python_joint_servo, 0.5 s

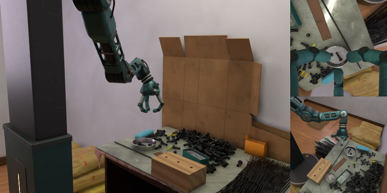R joints -32 34 65 -40 -98 -95, 527 193 962, 0 0 -100, -51 86 0, 32, tips 0 -24 137, 21 12 136, -21 12 136. Torso joints 817. Camera -410 -768 1303, 67 71 -19, 73 -68 2
arm.servo_j([-0.554, 0.594, 1.126, -0.705, -1.702, -1.654])
arm.gripper.move(0.032)
arm.move_thumb(0.000, -0.024, 0.137)
arm.move_index(0.021, 0.012, 0.136)
arm.move_middle(-0.021, 0.012, 0.136)
torso.move(0.817)

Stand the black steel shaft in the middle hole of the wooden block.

arm.servo_j([-0.553, 0.597, 1.123, -0.705, -1.701, -1.653])
arm.move_thumb(0.000, -0.024, 0.136)
arm.move_index(0.021, 0.012, 0.137)
arm.move_middle(-0.021, 0.012, 0.137)
torso.move(0.764)
